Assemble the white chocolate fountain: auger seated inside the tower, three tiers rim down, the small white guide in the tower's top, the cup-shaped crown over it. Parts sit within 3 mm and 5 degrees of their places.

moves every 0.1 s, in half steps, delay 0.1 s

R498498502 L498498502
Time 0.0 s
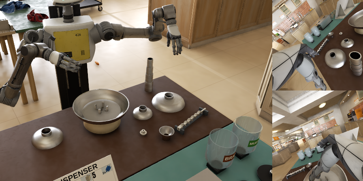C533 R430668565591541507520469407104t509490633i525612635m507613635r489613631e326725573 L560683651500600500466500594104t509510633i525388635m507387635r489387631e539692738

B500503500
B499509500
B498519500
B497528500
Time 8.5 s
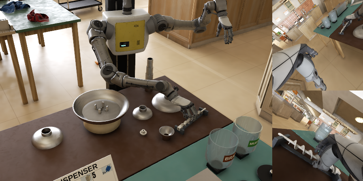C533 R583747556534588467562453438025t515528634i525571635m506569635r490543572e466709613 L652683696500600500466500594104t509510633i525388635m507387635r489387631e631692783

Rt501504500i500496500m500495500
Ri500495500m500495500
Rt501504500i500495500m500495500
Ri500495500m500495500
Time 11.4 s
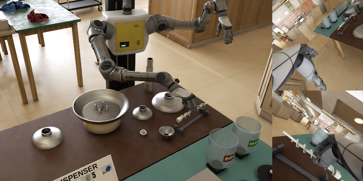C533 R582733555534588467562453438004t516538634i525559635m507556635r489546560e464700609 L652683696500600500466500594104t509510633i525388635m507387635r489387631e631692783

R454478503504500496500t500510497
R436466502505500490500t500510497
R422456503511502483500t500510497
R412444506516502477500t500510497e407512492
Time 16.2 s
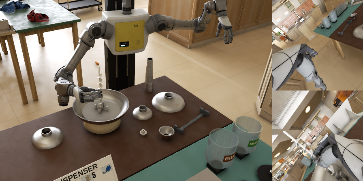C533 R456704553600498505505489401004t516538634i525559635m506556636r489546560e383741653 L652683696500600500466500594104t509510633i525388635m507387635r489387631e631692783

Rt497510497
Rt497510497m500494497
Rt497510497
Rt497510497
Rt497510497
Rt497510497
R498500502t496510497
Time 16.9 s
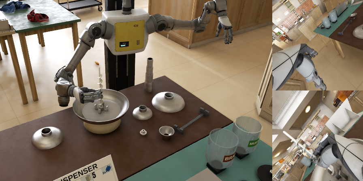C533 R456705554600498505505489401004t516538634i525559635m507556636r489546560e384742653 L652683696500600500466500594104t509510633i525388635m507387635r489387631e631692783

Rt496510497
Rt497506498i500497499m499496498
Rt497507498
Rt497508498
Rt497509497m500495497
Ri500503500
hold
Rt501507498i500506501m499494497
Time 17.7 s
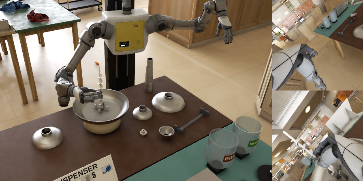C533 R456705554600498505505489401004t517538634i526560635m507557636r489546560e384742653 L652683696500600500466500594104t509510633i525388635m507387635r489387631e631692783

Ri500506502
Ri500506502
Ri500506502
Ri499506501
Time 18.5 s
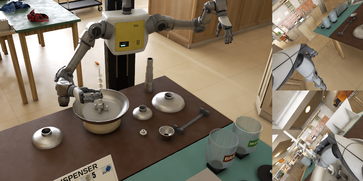C533 R456705554600498505505489401011t517538634i525575639m506557636r489546560e384742653 L652683696500600500466500594104t509510633i525388635m507387635r489387631e631692783

R498502504t501503499i500501500m500497498
R498504506t500501500i500498500m500499500
Rt500499500i500499500m500501500
hold
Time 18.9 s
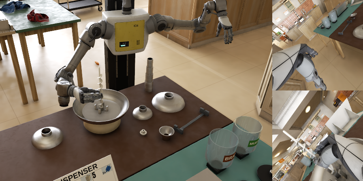C533 R456706554600498505505489401013t517538634i525576639m507559636r489546560e384742654 L652683696500600500466500594104t509510633i525388635m507387635r489387631e631692783

Rt500499500i500501499m500500499
Rt500498500i500502500m500501500
Rt499494500i499505499m500505500
Rt498489500i500502498m500512499r500498505
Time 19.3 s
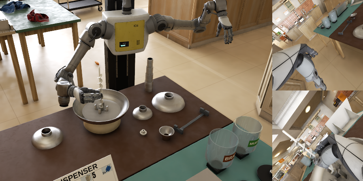C533 R456706554600498505505489401016t516536634i525577639m507560636r489546560e384742654 L652683696500600500466500594104t509510633i525388635m507387635r489387631e631692783

Rt498488500i500501497m500514499r500499506
Rt498488501i501502498m500514500r500499506
R490496499t498489500i501505499m500512500r500499506
R478494496t498489500i501507499m500511500
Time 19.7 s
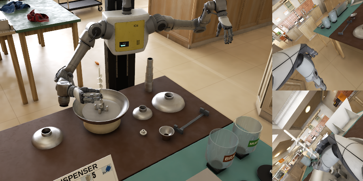C533 R456706554600498505505489401040t514522634i525580636m507576635r489545567e384742654 L652683696500600500466500594104t509510633i525388635m507387635r489387631e631692783

R462492497t498489500i500508500m500511500
R448494498t498489500i500509500m500511500r500500501e498502502
R444494502t498489500i500510500m500511500e498504504
R451494511t498489500i500511500m500511500e489498509
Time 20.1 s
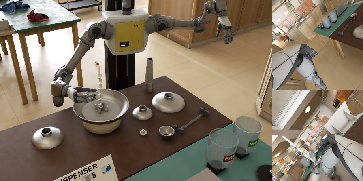C533 R447705553600498505505489401066t512508634i525590636m507591635r489544571e383741654 L652683696500600500466500594104t509510633i525388635m507387635r489387631e631692783

R460490535500498502500i500509500m500508500
R470486560500496504500m500505500
R488482583498492506500t500500499
R509484596499488508500t500502500
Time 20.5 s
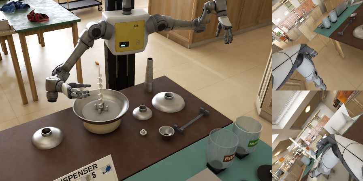C533 R439703563600501507507489401085t510499634i525600636m507600635r489544571e377741661 L652683696500600500466500594104t509510633i525388635m507387635r489387631e631692783

R531488598501486510500
R545492595501484510500t500501500
R556496590499484510500
R564498586499484512500
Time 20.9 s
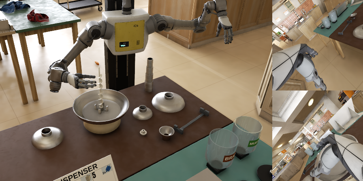C533 R447701584598508516517490402083t510501634i525601636m507601635r489544571e369739672 L652683696500600500466500594104t509510633i525388635m507387635r489387631e631692783

R572500581501484512500
R575500577501486510500
R579504573501486510500e483478491
R583506568501484512500
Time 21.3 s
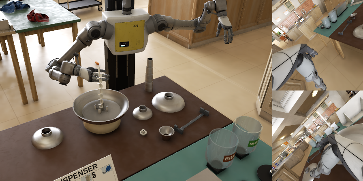C533 R463701601595517526527492404083t510501634i525601636m507601635r489544571e365736676 L652683696500600500466500594104t509510633i525388635m507387635r489387631e631692783

R585506564499484512500
R586506562499486512500
R588508560499486512500
R590510558501486510500
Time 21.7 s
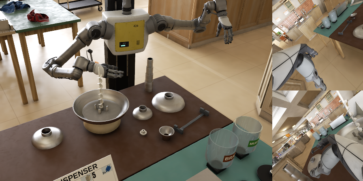C533 R481704615590525536538495408083t510501634i525601636m507601635r489544571e362730668 L652683696500600500466500594104t509510633i525388635m507387635r489387631e631692783

R592512556501486512500
R592512552499486512500
R585512546499490510500
R575512541498492506500
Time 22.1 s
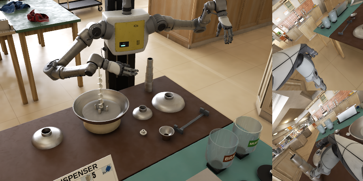C533 R501707627584532545547499412083t510501634i525601636m507601635r489544571e369727652 L652683696500600500466500594104t509510633i525388635m507387635r489387631e631692783

R554510530498496504500
R536508522
R519504513
R509500507
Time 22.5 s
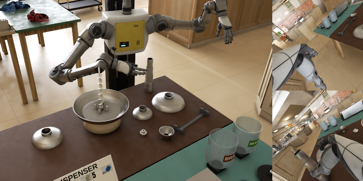C533 R512710633582534546550499413083t510501634i525601636m507601635r489544571e380731643 L652683696500600500466500594104t509510633i525388635m507387635r489387631e631692783

hold
hold
hold
R517508513500498500500t501503500i500498500m500497500
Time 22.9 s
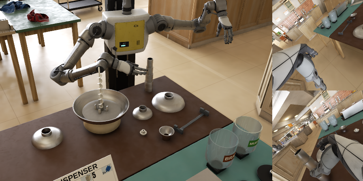C533 R513710634582534546549499413083t510501634i525601636m507601635r489544571e382732643 L652683696500600500466500594104t509510633i525388635m507387635r489387631e631692783

R538516523t501507500i500494500m500493500
R548518529t502509500i500491500m500490500
R548518531t502511500i500490500m500489500
R540516527t502511500i500490500m500489500
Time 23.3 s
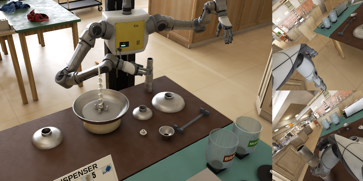C533 R521713639581534547550499414068t512509634i525593636m507592635r489544571e389737642 L652683696500600500466500594104t509510633i525388635m507387635r489387631e631692783

R529512520500500500500t502511500i500490500m500489500
R513506511t502510501i500489500m500489500
Rt501509501i500489500m500489500
Rt499497500i500489500m500495500
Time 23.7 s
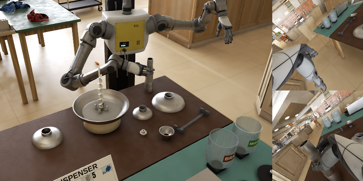C533 R527716642581534547550500414042t514521634i525580636m507578636r489544571e397742642 L652683696500600500466500594104t509510633i525388635m507387635r489387631e631692783

Ri500494499m500500499
Rt501511498i500497499m500496498
R498498502t503529494i499493498m500489497r500500498
Rt504539488i498486496m499484494r500500497
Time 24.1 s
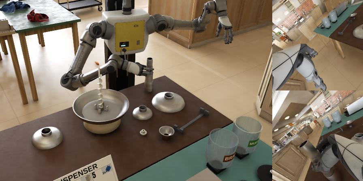C533 R527716642581534547550500414039t514520634i526575636m507576635r489544571e397742642 L652683696500600500466500594104t509510633i525388635m507387635r489387631e631692783

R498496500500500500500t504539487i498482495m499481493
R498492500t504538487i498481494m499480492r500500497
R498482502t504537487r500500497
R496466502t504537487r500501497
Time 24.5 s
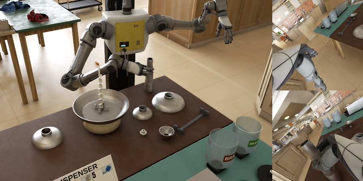C533 R527715642581534547550500414036t514523634i526575635m507576635r489544567e398742642 L652683696500600500466500594104t509510633i525388635m507387635r489387631e631692783

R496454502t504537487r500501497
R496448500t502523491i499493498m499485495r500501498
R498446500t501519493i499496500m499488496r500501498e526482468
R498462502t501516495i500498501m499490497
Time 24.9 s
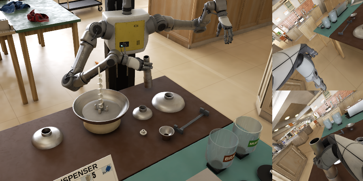C533 R527705642581534547550500414011t517537631i524561632m507567634r489547563e401739636 L652683696500600500466500594104t509510633i525388635m507387635r489387631e631692783

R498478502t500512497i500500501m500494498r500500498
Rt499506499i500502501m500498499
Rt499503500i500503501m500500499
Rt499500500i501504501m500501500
